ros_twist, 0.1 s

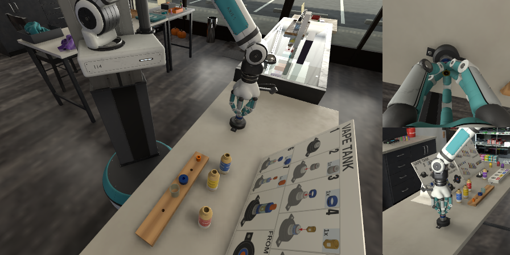R 422 457 954, -1 0 -100, 1 -100 0, 10, tips 0 -13 146, 12 -5 147, 9 9 147, -6 12 146, -13 -3 146. Camera 904 21 1434, -67 29 -69, 38 92 1

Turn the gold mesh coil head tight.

twist: {linear: {x: 0.001, y: 0.000, z: 0.000}, angular: {x: -0.01, y: 0.03, z: -0.63}}
gripper: {position: 0.000}
thumb: {thumb_x: 0.000, thumb_y: 0.000, thumb_z: 0.000}
index: {index_x: -0.014, index_y: 0.005, index_z: -0.009}
middle: {middle_x: -0.014, middle_y: -0.010, middle_z: -0.010}
ring: {ring_x: 0.000, ring_y: 0.000, ring_z: 0.000}
little: {little_x: 0.013, little_y: -0.004, little_z: -0.006}
